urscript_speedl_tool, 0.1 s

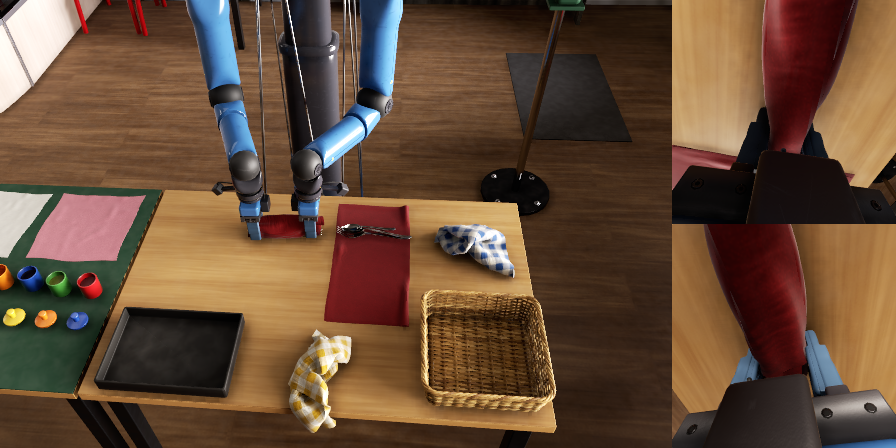R -253 1141 1099, 0 100 0, -5 0 -100, 44. L -104 1140 1095, -1 100 0, 5 0 100, 31. Base. Camera 1156, -2 72 70, 100 3 0

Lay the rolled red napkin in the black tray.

speedl(in_tool([0.002, 0.040, -0.106, -0.04, 0.00, 0.04]), a=5) # right
rq_move(152) # right
speedl(in_tool([-0.002, -0.041, -0.110, 0.00, 0.00, 0.00]), a=5) # left
rq_move(186) # left
set_base([0.000, 0.000, 0.00])
